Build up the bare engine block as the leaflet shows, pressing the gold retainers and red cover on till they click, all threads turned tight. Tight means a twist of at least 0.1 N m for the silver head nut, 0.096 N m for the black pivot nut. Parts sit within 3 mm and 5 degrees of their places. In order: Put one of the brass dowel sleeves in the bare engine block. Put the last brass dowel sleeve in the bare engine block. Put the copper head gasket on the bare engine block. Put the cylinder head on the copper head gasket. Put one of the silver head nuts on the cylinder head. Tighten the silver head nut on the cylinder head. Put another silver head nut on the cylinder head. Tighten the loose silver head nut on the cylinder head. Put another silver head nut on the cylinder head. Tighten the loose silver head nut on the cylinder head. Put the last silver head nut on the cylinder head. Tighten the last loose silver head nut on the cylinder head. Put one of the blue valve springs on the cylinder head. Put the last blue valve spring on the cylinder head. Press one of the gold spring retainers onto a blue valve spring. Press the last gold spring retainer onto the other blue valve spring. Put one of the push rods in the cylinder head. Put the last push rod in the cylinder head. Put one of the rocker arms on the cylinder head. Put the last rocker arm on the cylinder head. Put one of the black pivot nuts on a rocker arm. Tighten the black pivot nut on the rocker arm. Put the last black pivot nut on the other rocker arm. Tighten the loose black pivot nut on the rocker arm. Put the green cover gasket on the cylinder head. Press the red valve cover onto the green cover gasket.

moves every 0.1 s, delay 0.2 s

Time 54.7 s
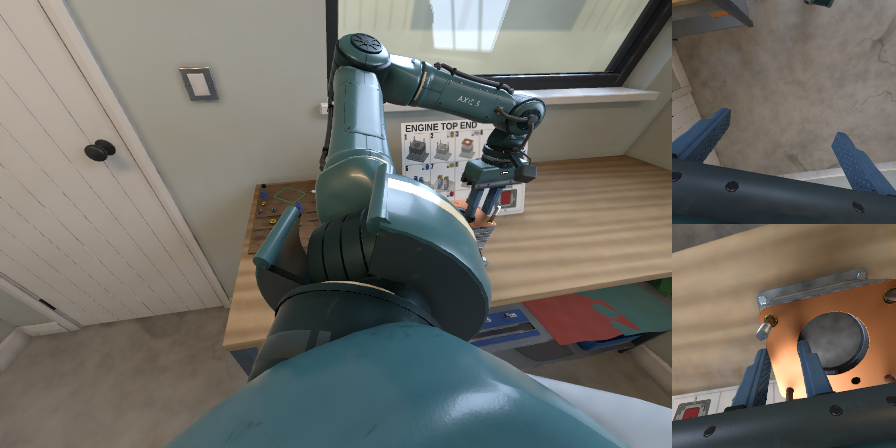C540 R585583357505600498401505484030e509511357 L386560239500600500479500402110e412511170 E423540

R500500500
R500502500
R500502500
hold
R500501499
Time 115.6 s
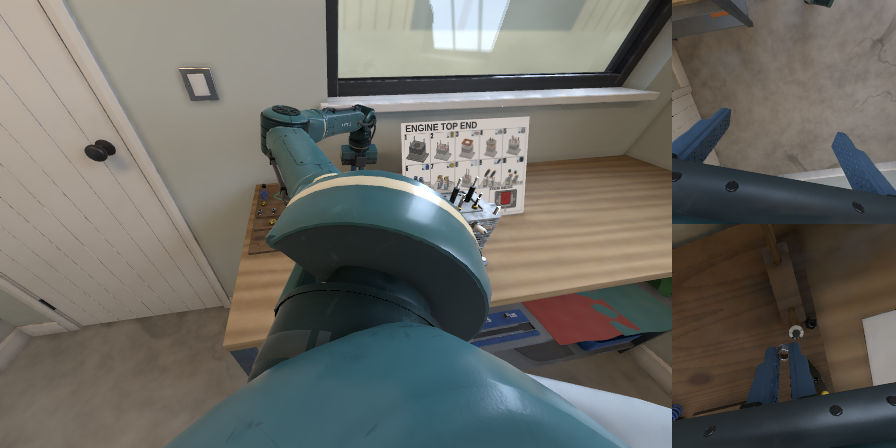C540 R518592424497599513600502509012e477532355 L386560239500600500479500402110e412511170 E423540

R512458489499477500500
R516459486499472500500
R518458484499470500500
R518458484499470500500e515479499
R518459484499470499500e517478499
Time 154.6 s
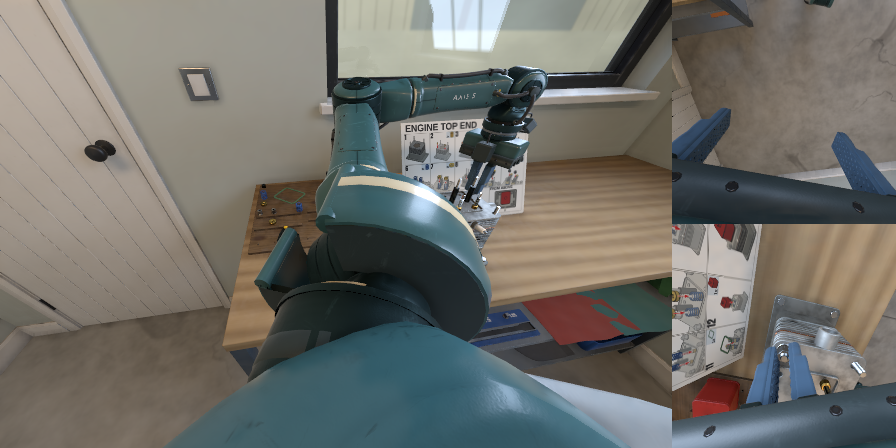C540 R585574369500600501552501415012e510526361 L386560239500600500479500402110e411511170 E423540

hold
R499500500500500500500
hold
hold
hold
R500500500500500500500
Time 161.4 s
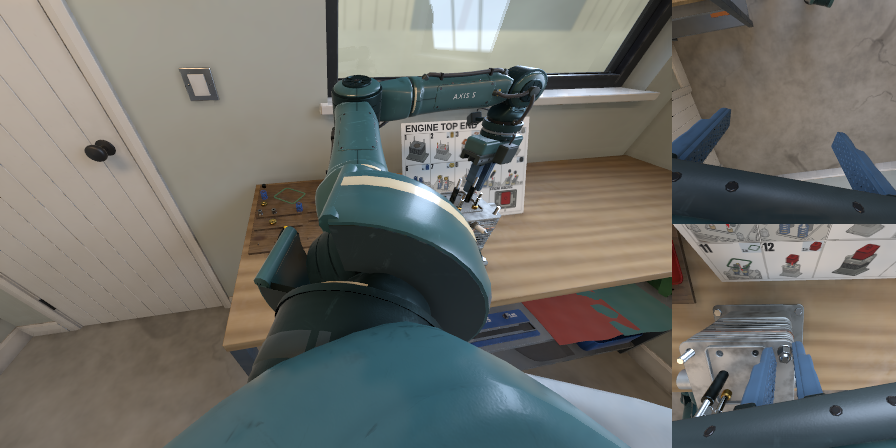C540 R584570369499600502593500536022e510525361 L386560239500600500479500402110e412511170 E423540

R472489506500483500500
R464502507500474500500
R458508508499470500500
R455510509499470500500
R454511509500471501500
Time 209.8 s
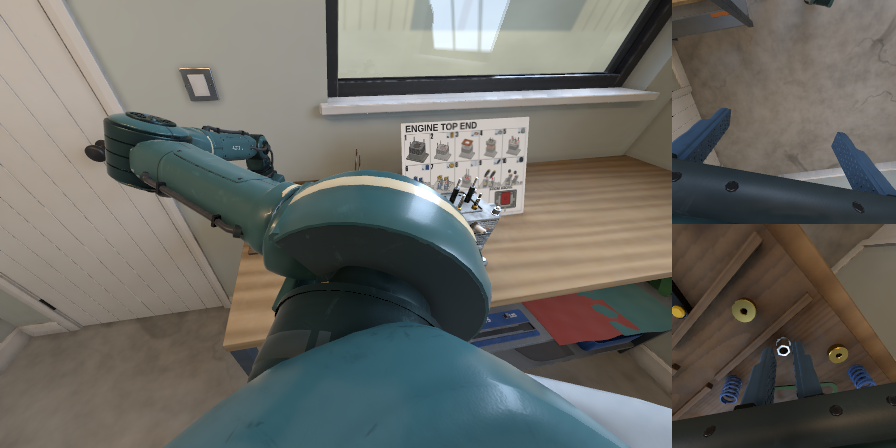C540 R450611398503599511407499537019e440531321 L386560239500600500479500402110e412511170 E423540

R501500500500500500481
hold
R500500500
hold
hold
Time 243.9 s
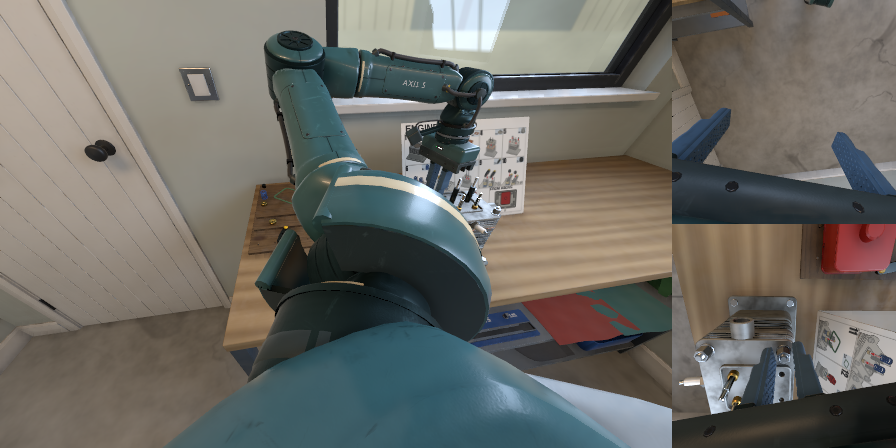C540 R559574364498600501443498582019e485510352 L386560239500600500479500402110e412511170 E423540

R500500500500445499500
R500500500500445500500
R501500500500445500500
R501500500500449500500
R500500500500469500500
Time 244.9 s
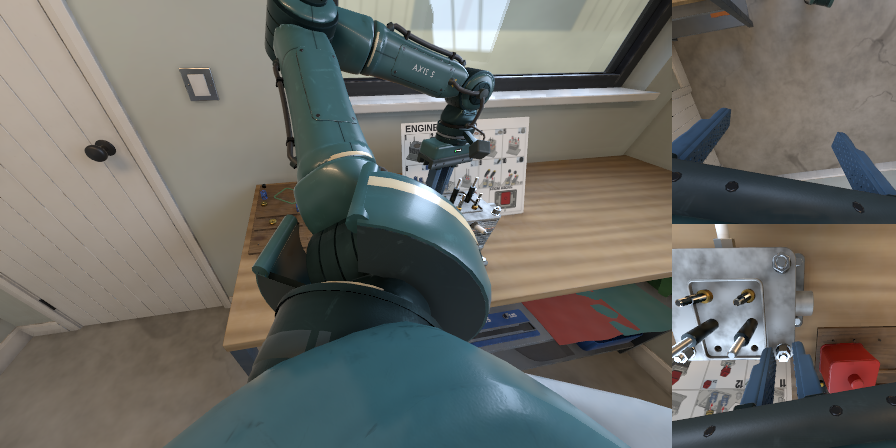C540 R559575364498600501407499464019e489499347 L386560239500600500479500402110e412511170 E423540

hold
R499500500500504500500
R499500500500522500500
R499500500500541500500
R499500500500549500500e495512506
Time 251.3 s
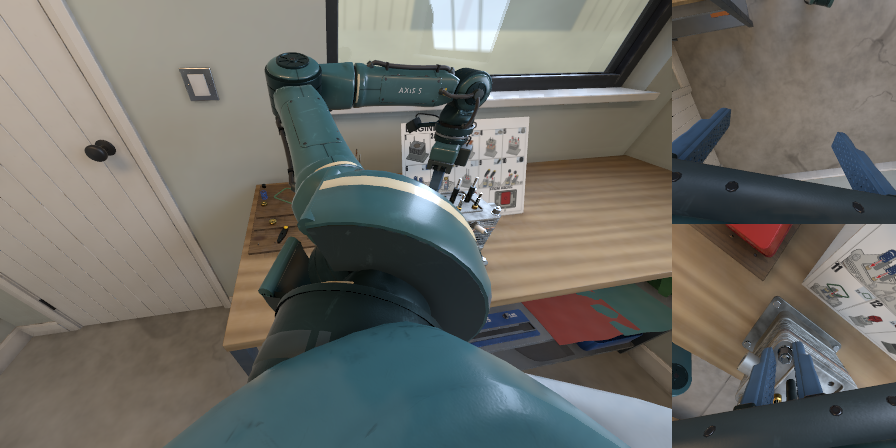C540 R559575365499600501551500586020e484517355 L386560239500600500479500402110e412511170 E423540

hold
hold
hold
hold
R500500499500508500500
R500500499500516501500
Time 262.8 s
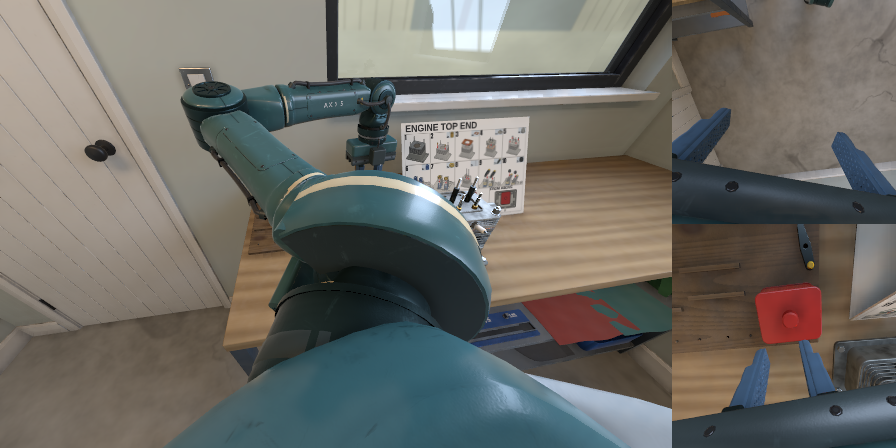C540 R516582382499600500596501529033e453527338 L386560239500600500479500402110e412511170 E423540

R455520518e487507486
R455520518500501501500
R455519518
R456519518500501500500
R458518516
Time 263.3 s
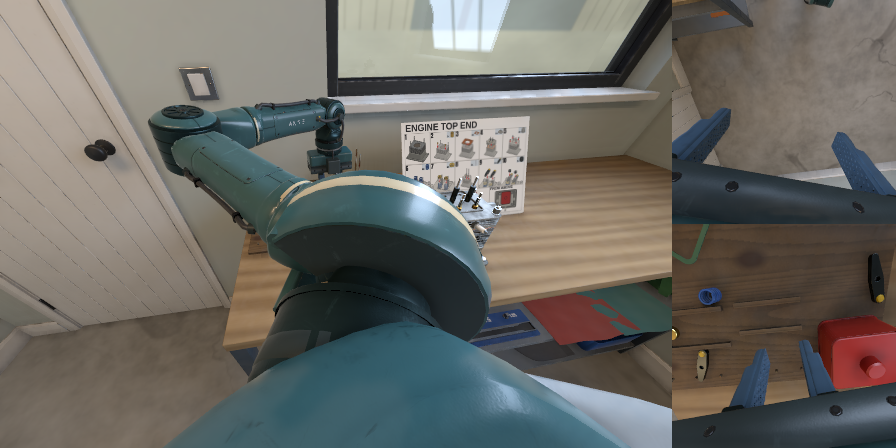C540 R492593391499600500596501527033e446533331 L386560239500600500479500402110e412511170 E423540

R462516514
R471512512501501501500
R480509508
R490505504
R497501502
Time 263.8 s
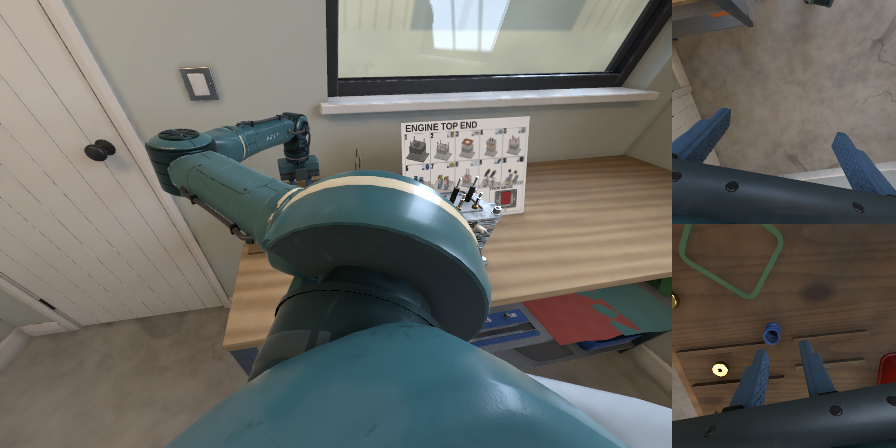C540 R472601399499600499597501525033e445538329 L386560239500600500479500402110e412511170 E423540

hold
hold
R501506499
R501512499e500503500
R500515500e500505500
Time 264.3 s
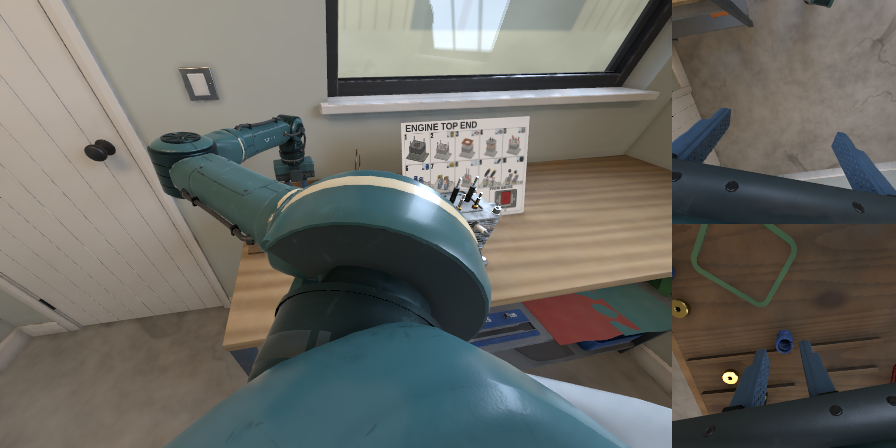C540 R470603400498600500597502525033e444539330 L386560239500600500479500402110e412511170 E423540

R500515501e500506501
R500512500
R500508500
R500504500
hold
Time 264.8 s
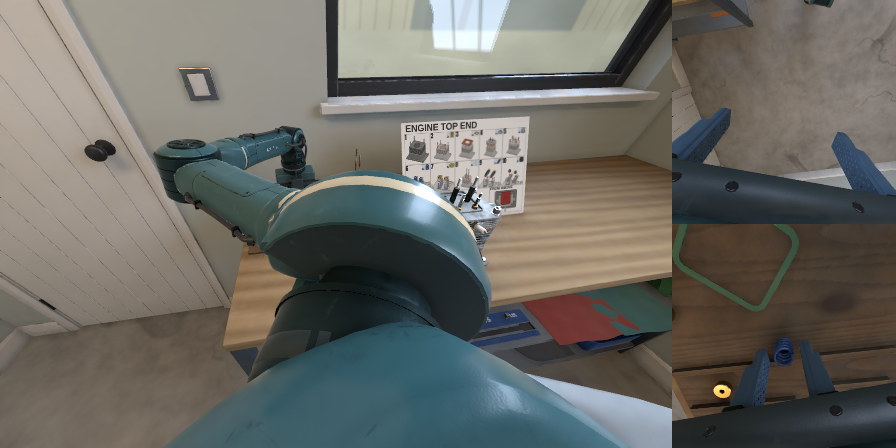C540 R470609399498600500597502525033e445542330 L386560239500600500479500402110e412511170 E423540

hold
R500500500500500499467
hold
hold
hold
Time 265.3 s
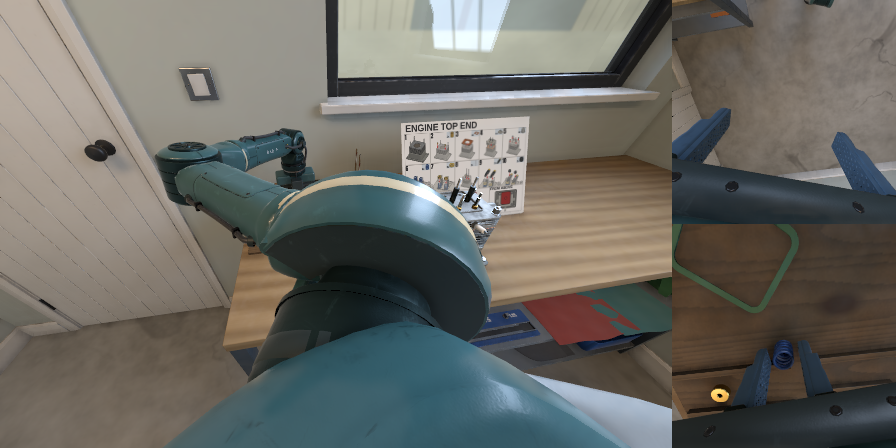C540 R471610400499600500597501525022e445542330 L386560239500600500479500402110e412511170 E423540

hold
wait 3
R501490500
R502479499500499500500
R508473496500496500500
R515472492500491500500
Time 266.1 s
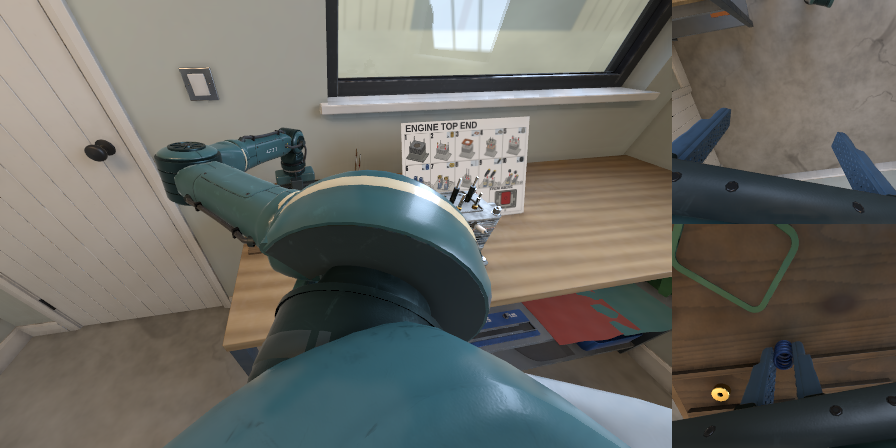C540 R471607399499600500597501526019e445540329 L386560239500600500479500402110e412511170 E423540

R525475487499482500500
R534479483499474500500e501483499
R540481482499470499500
R541481481499469499500
R541481480499470499500
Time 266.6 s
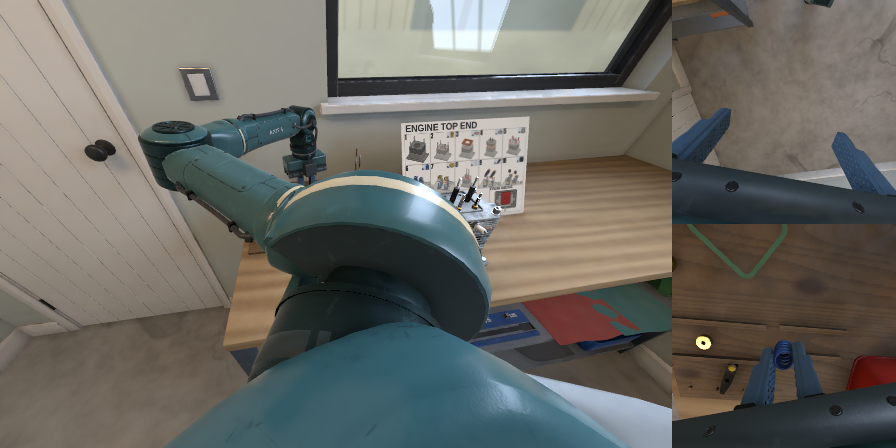C540 R486593392499600500580501560019e445532329 L386560239500600500479500402110e412511170 E423540

R541480479499470500500
R542480480499470500500
R542481480500469499500e513482510
R541481480500469499500e515480510
R541480480499469499500e518480512
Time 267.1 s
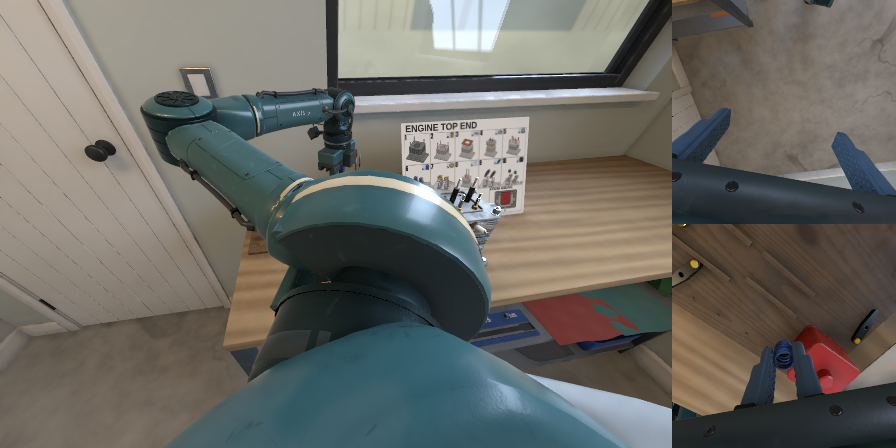C540 R508582381500600500535500594019e450523333 L386560239500600500479500402110e412511170 E423540

R541480480499470500500
R541480480500470500500
R541479480500470500500
R540479480499470499500
R541479480499469499500
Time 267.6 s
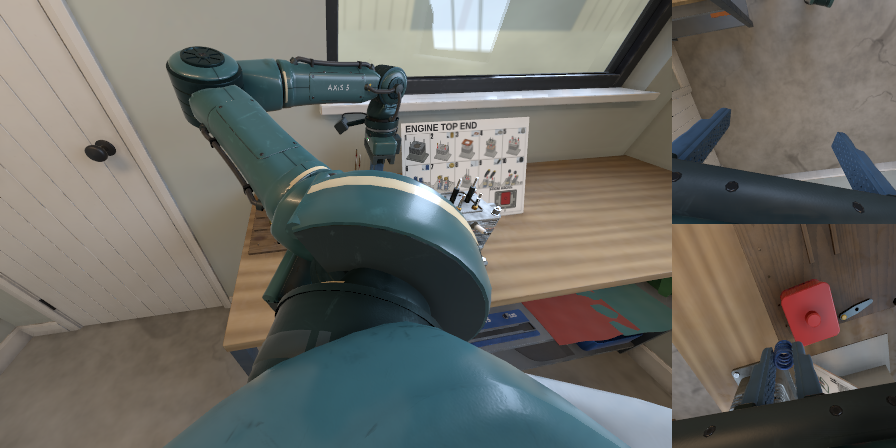C540 R529572371500600501484499599019e462512340 L386560239500600500479500402110e411511170 E423540

R541480480500469500500
R542482480500470500500
R541483480500470500500
R541483480500470500500e537479502
R540486481500471499500e537480499
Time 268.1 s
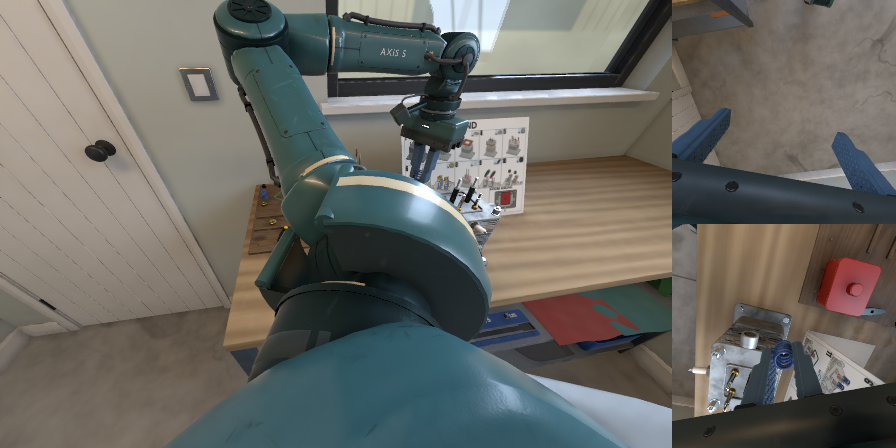C540 R554560359499600502428498570019e480500345 L386560239500600500479500402110e412511170 E423540

R533494484500475499500
R524503488500481500500
R513513494499490500500
R504517499500497499500
R500512500
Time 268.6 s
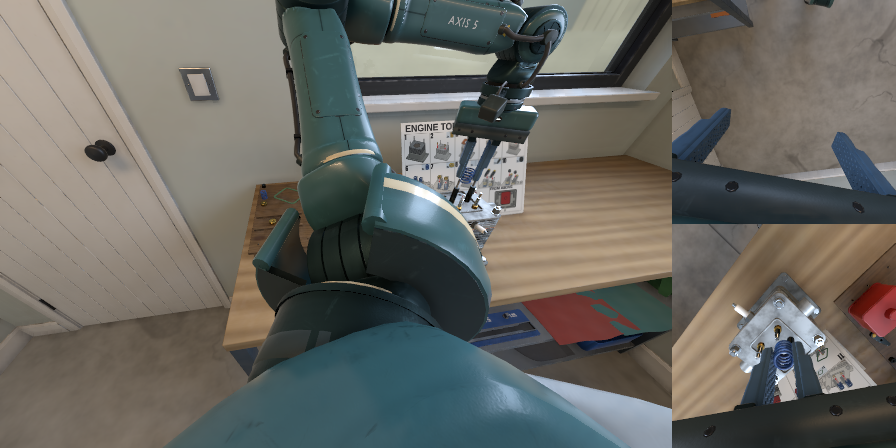C540 R569558352498600502407497537019e496494345 L386560239500600500479500402110e412511170 E423540

hold
R500500500
hold
hold
hold
R500501500499500500500
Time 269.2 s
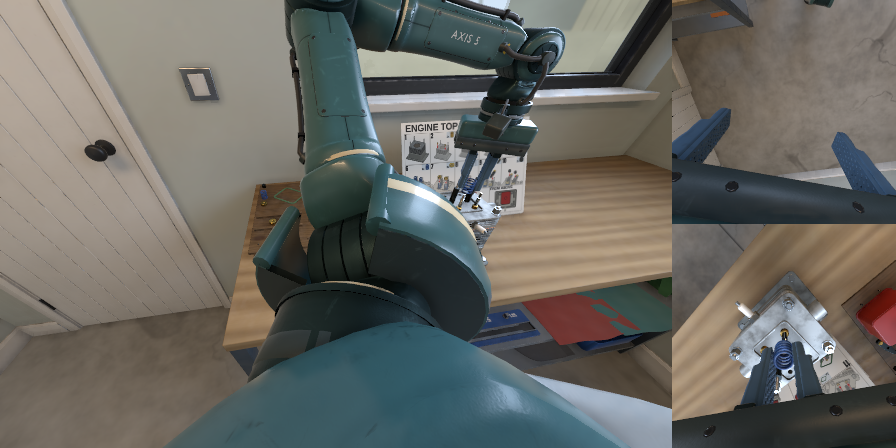C540 R569562352499600502407498536019e496494346 L386560239500600500479500402110e412511170 E423540

R499502501
R499504501499500500500
R499505500
R500505500
R500505500
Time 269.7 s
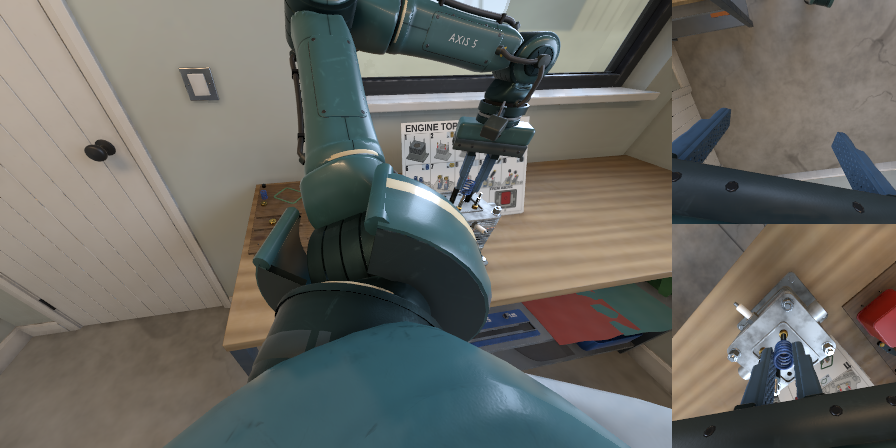C540 R569563352499600500407499536019e496495346 L386560239500600500479500402110e412511170 E423540

R500506500
R500506500
R500506500
R500506500
R500505500
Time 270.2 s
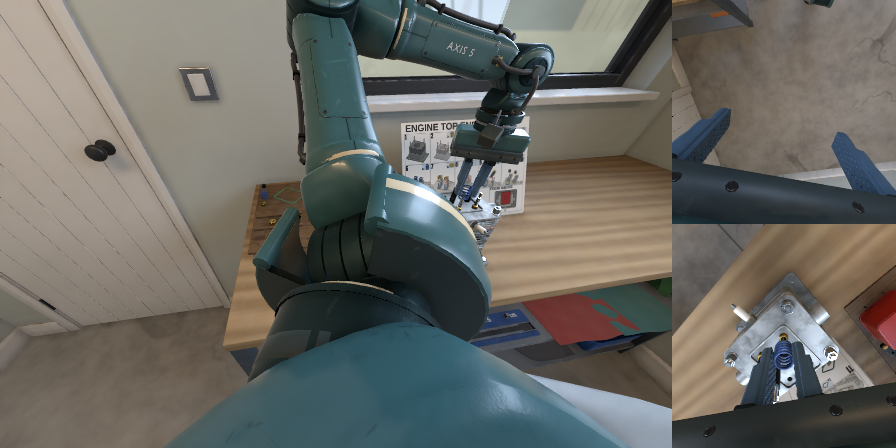C540 R569567352499600500407499536019e496496347 L386560239500600500479500402110e412511170 E423540

R500505500
R500506500
R500506500
R500506500
R500505500
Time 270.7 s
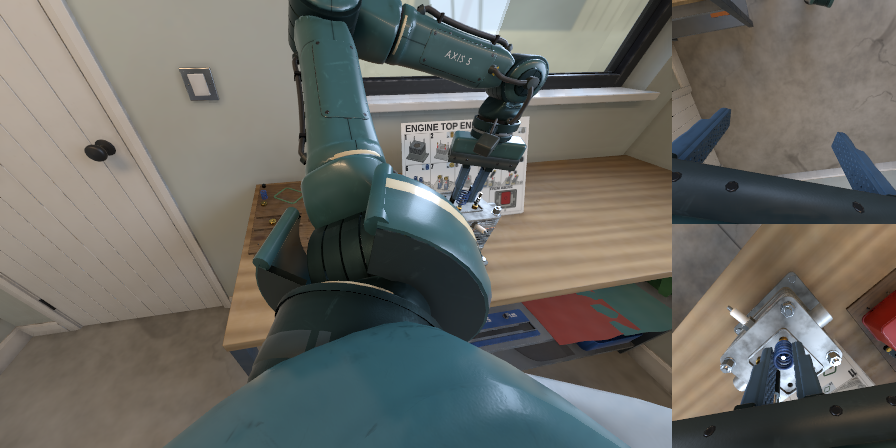C540 R569570352499600500407499536019e496496347 L386560239500600500479500402110e412511170 E423540

R500505500
R500506500
R500506500
R500505500
R500503500
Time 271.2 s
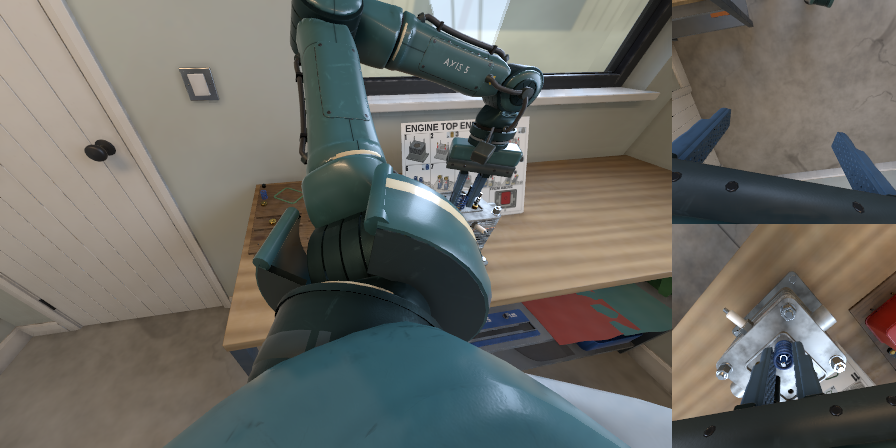C540 R569573352499600500407499537019e497497348 L386560239500600500479500402110e412511170 E423540

hold
hold
R500500500500500500510
R500500500500500500509
hold
hold
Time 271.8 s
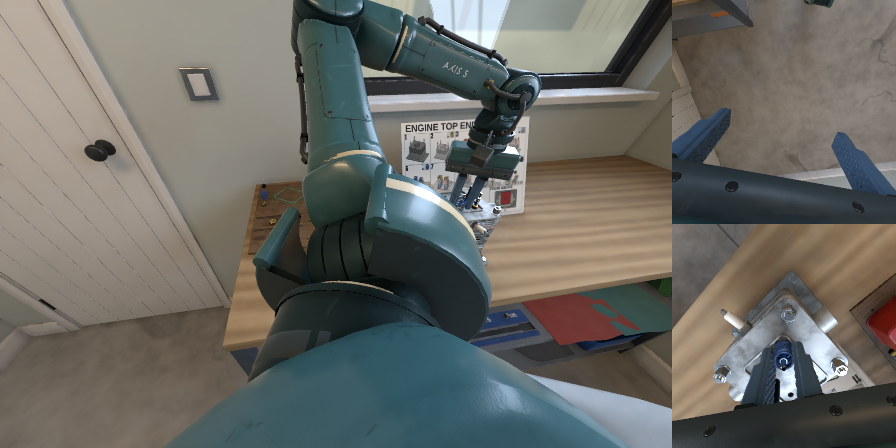C540 R569574352499600500407499536026e497497348 L386560239500600500479500402110e412511170 E423540

hold
hold
R500490500
R500477500
R499465500
R497460501500500500505
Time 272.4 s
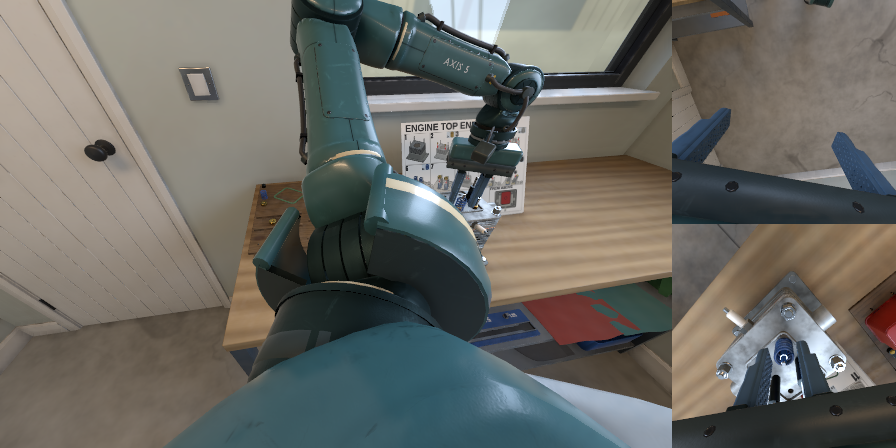C540 R569567352499600500407499536028e496496347 L386560239500600500479500402110e412511170 E423540

R484469508
R468484516
R458500521501500500500e463501488
R455512523e462505488
R455517524501500500500e463509488
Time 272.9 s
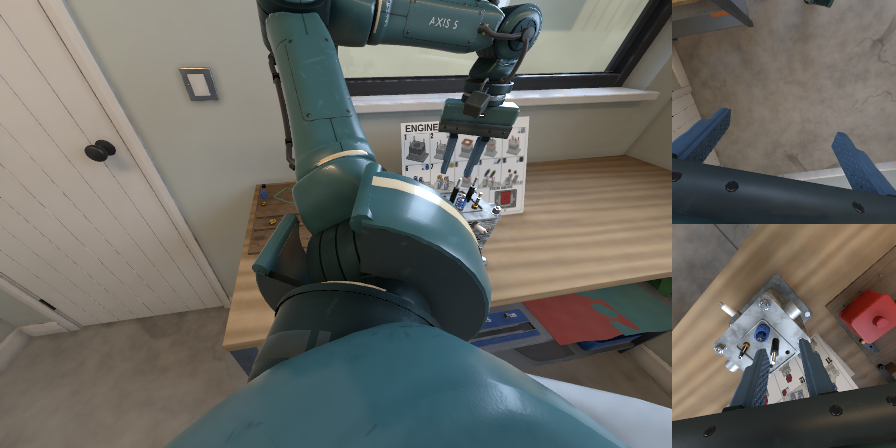C540 R557557358499600501407499536033e484495342 L386560239500600500479500402110e412511170 E423540

R454518524501500500500
R454517523502500500500
R454517523
R454517524501499500500
R455516524502499500500e475512486
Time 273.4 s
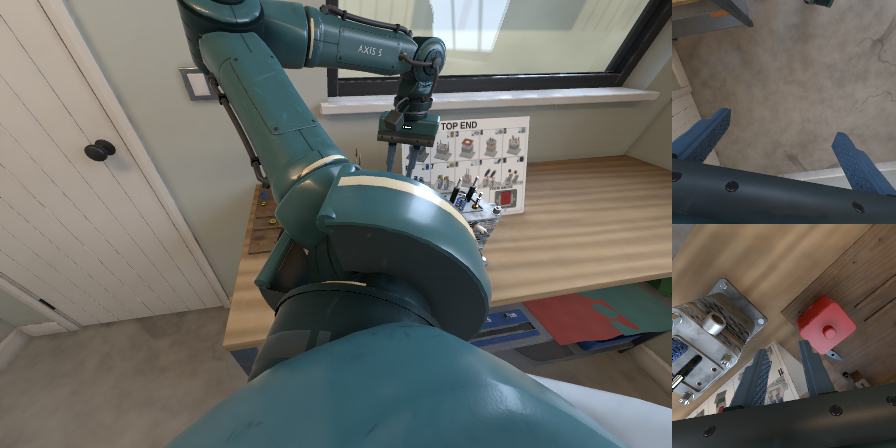C540 R529567372500600503407499537033e464502336 L386560239500600500479500402110e412511170 E423540

R455516524502500500500e478511486
R455517523e479513487
R454517523501500500500e482515489
R453517524502500500500e484515490
R453517524e486516492
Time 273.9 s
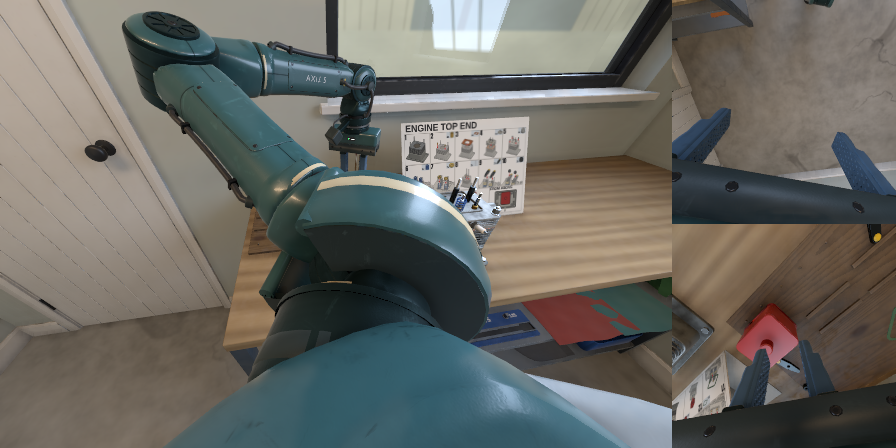C540 R506576383501600504407499536033e452510329 L386560239500600500479500402110e412511170 E423540

R454517523501500500500e488516494
R455516523502499500500e490516496
R455516523502499500500e492517498
R454517523e494518500
R454517523502500500500e496518503
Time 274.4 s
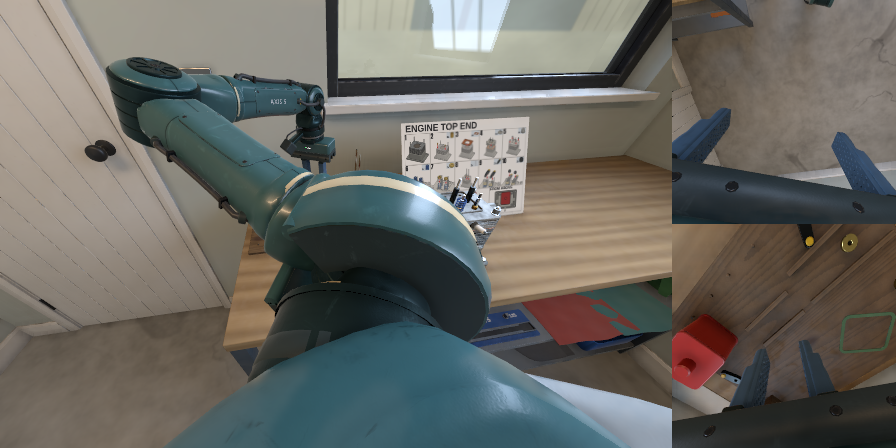C540 R481585396502600507407499536033e446519326 L386560239500600500479500402110e412511170 E423540

R455517523e498519505
R454517524502500500500e501520509
R454517524e504520511
R455517523502500500500e507519515
R458516522e511519519
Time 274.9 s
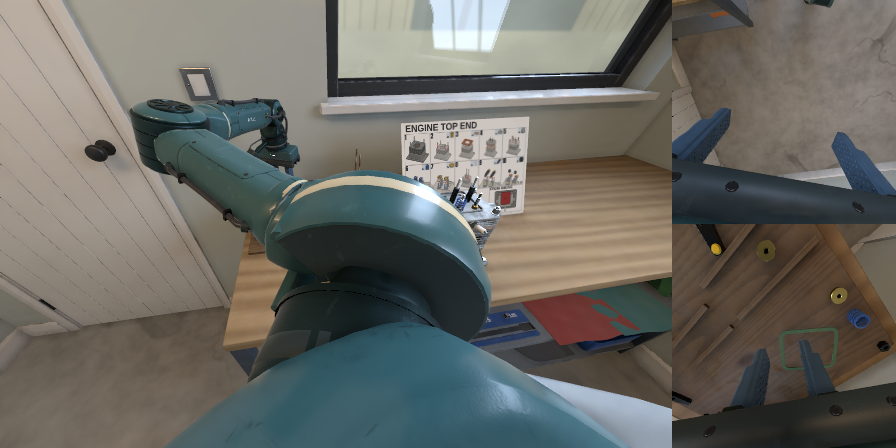C540 R453596410503600508407500536033e446530330 L386560239500600500479500402110e412511170 E423540

R462514520
R471511516
R479508512502500500500
R490503507
hold
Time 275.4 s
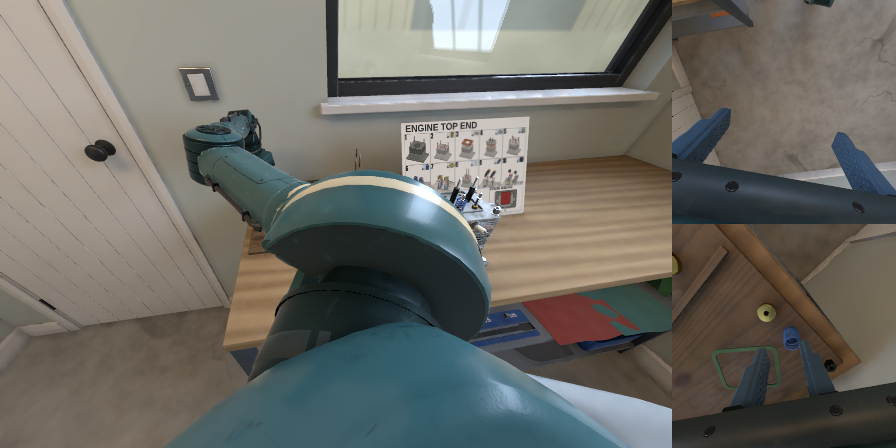C540 R437602418503599510407500537033e453540339 L386560239500600500479500402110e412511169 E423540

hold
hold
R501506501
R502512501500500501500
R503515501
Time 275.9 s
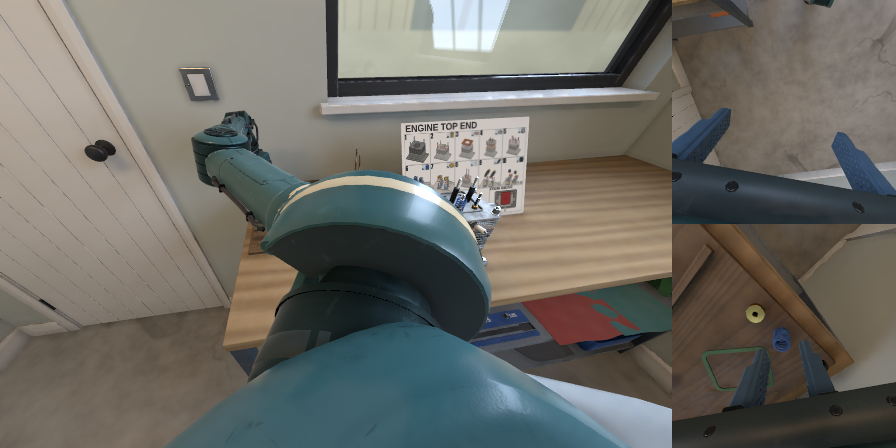C540 R436603419503599510407499537033e453541340 L386560239500600500479500402110e412511170 E423540

R502515501
R501512500
R500508500
R500504500
hold
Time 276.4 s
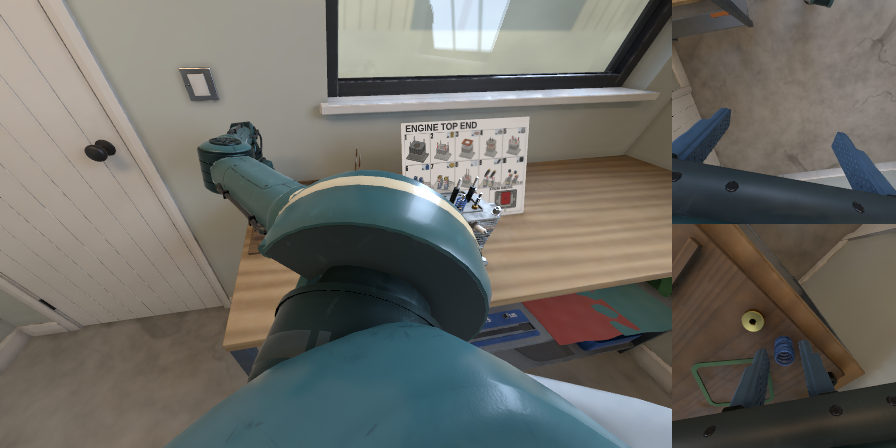C540 R437610419503599510407499537033e454545340 L386560239500600500479500402110e412511170 E423540

R500500500
R500500500500500500467
hold
hold
hold
hold
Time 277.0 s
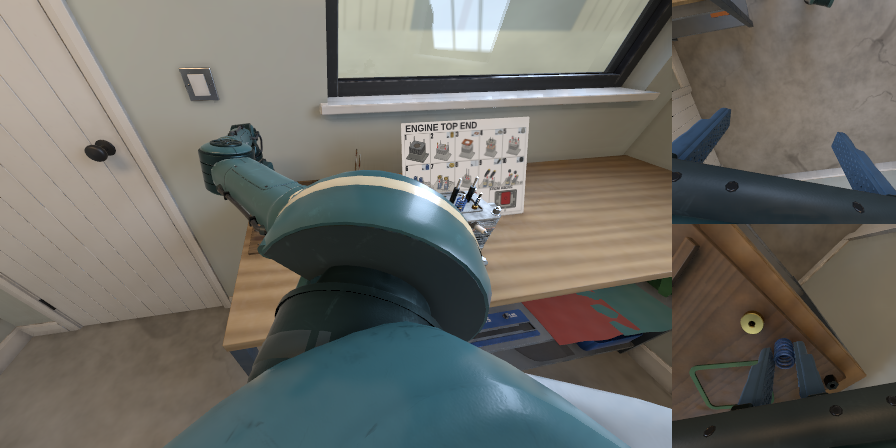C540 R437610419502599510407498537019e454545341 L386560239500600500479500402110e412511170 E423540

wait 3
R500490500
R503479499
R512472495e491478491
R522470489e485474484
R534474484e484475480
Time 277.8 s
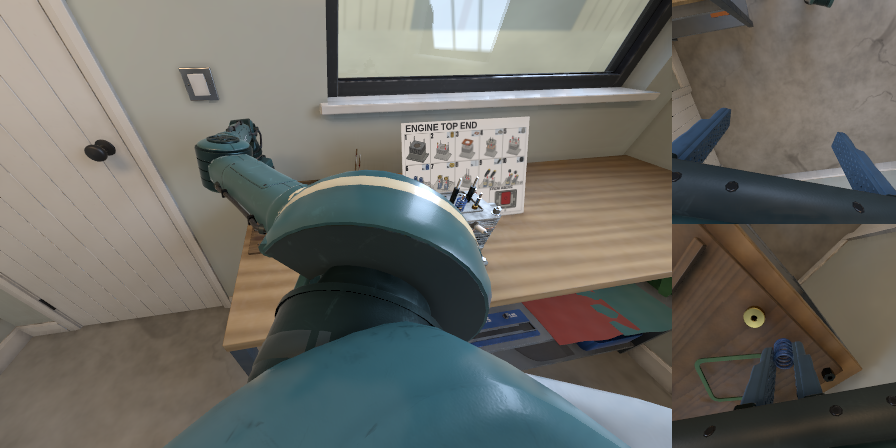C540 R438604418502599511407498537019e452539338 L386560239500600500479500402110e412511170 E423540

R543480480e486477480
R546484479e490479482
R546484479e494481486
R546484479e497482489
R546484479499500499500e500483493
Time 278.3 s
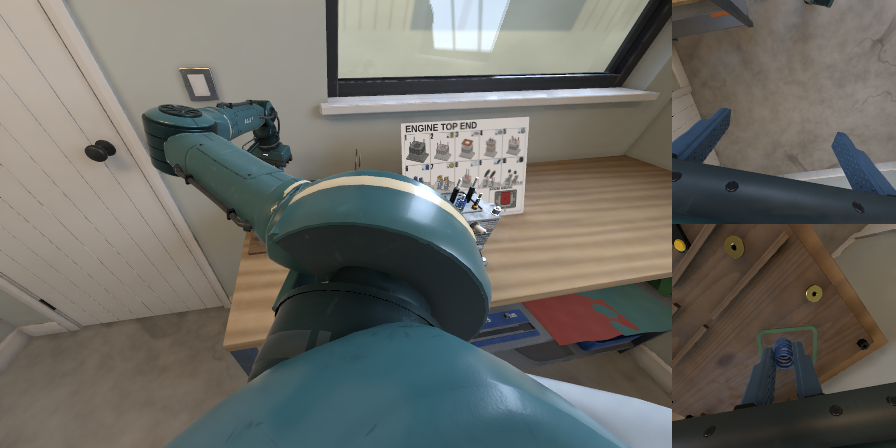C540 R459592409502599511407497536019e445527328 L386560239500600500479500402110e412512170 E423540

R546484480e502483495
R546484479e504484498
R546484479e506484500
R546484479e508484502
R546484480e509484504
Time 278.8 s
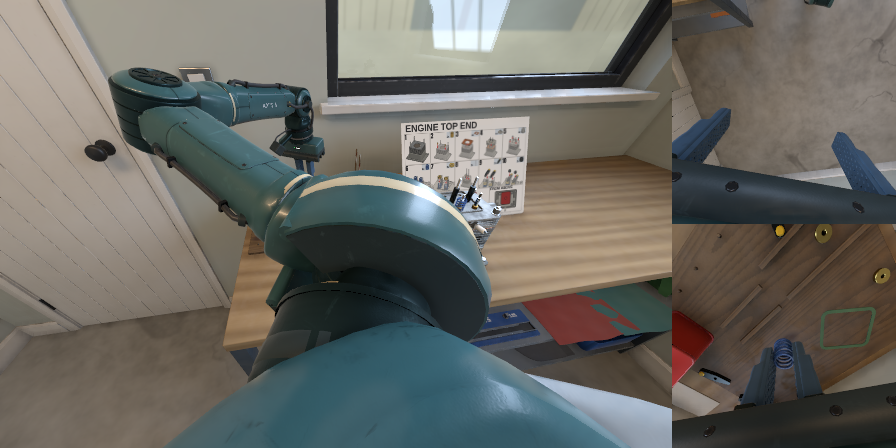C540 R486582396502599511407498536019e447517326 L386560239500600500479500402110e412511170 E423540

R546484480e511484506
R546483479e513485507
R545482479e515485508
R545482479e517485509
R544482480e519485510
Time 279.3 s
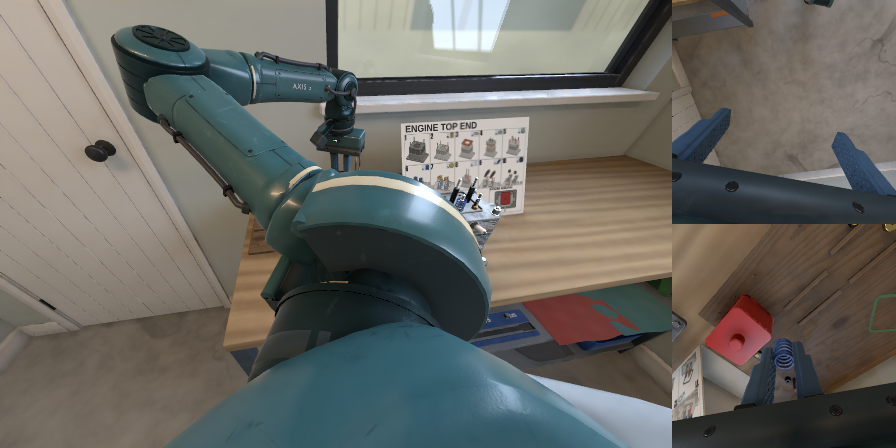C540 R509574386502599512407498536019e454508329 L386560239500600500479500402110e412511170 E423540

R545481480e521485511
R544481480e523485511
R544482479
R545483479
R545485480500500499500
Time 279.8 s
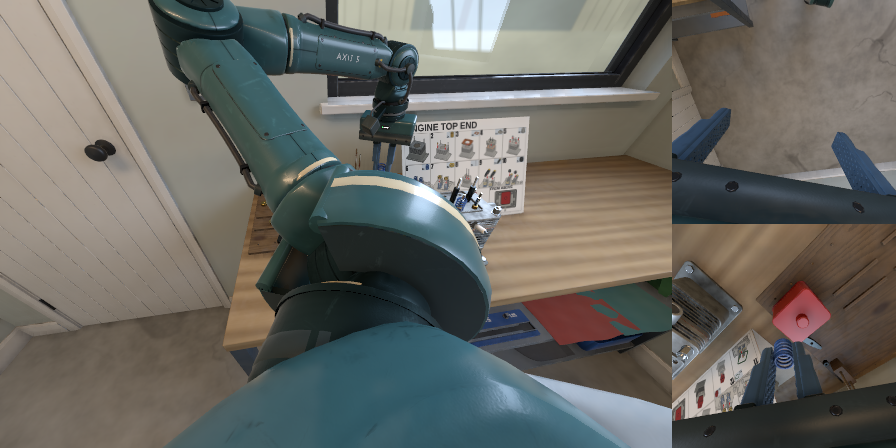C540 R536562374502599512407498536019e467499335 L386560239500600500479500402110e412511170 E423540

R545487480
R546489479
R547490478
R546491478
R545493479
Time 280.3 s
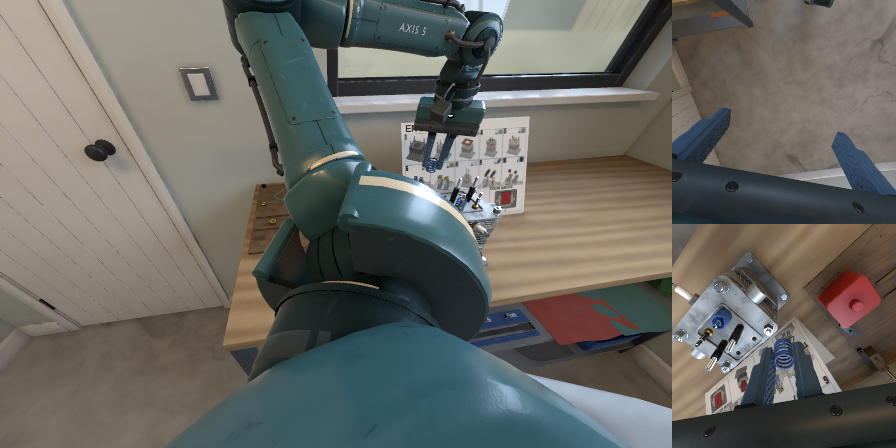C540 R559556364503599512407498536019e486493342 L386560239500600500479500402110e412511170 E423540

R538502482
R529512487
R516518493
R505519498e507501502
R500512500
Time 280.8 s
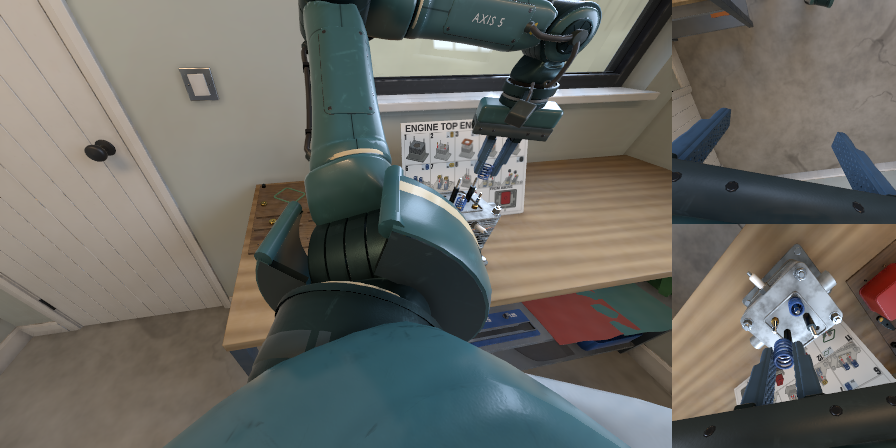C540 R579557354503599512406499535019e503493346 L386560239500600500479500402110e411511170 E423540

hold
R500500500
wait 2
R499502499501500500500
R498504499502500500500
R499505499
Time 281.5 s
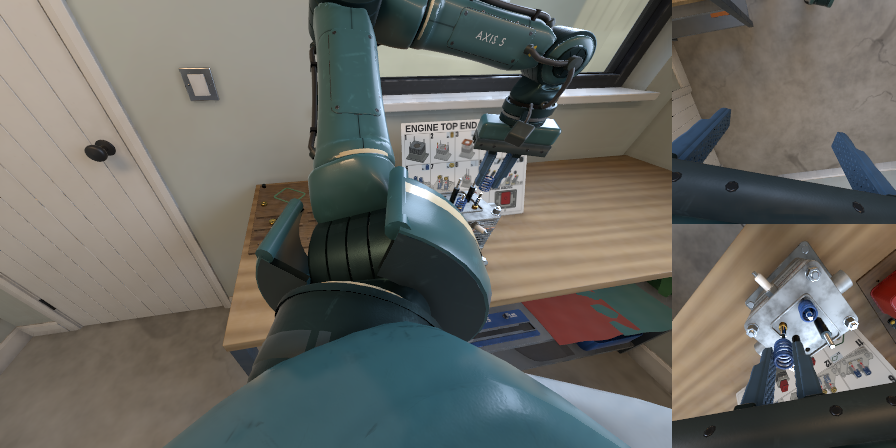C540 R579561354504599512407499536019e503493346 L386560239500600500479500402110e412511170 E423540

R500506500
R500506500
R500506500
R499506500e499506504
R499505500e499508506
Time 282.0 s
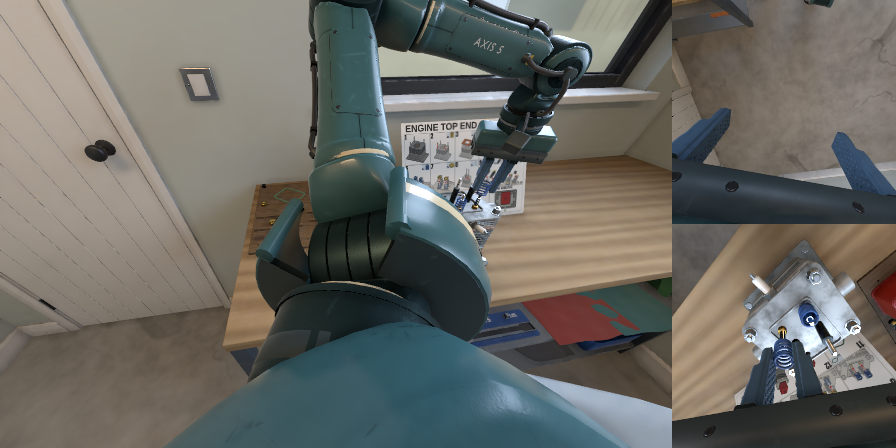C540 R579564354504599514407498536019e503493346 L386560239500600500479500402110e412511170 E423540

R500505501e499507505
R501506500e500506504
R500506500e500506504
R500505500
R500505500
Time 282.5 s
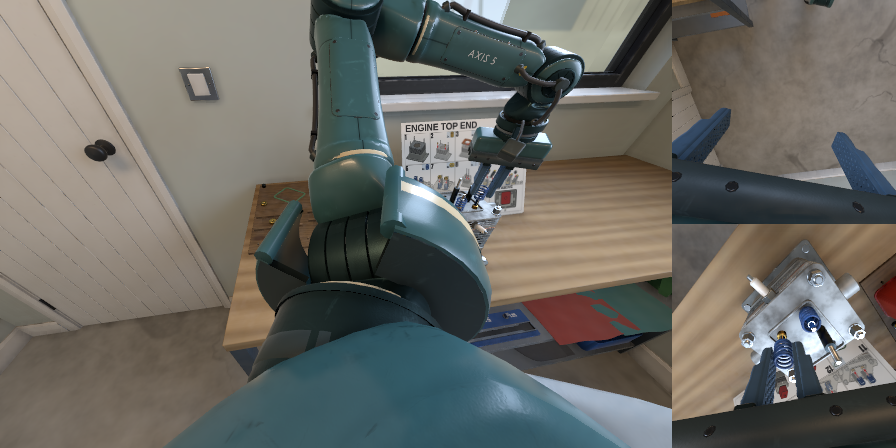C540 R579567354504599514407498536019e503497349 L386560239500600500479500402110e412511170 E423540

R500506500
R500506500
R500506500
R500505500
R500505500
